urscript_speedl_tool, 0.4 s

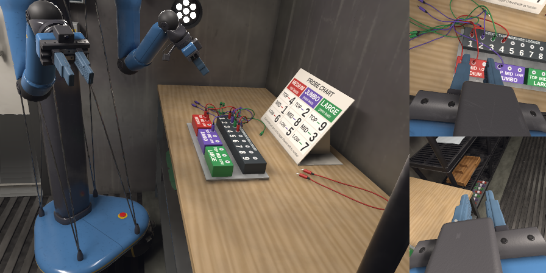R -233 193 611, 58 37 -73, -78 0 -63, 27. L 26 309 1202, 63 76 14, 20 2 -98, 26. Base. Camera 581, 4 44 89, 100 -10 0

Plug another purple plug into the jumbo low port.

speedl(in_tool([0.000, 0.000, 0.000, 0.00, 0.00, 0.00]), a=5) # right
rq_move(182) # right
speedl(in_tool([0.034, -0.030, -0.001, 0.11, -0.05, 0.15]), a=5) # left
rq_move(183) # left
set_base([0.000, 0.000, 0.000])
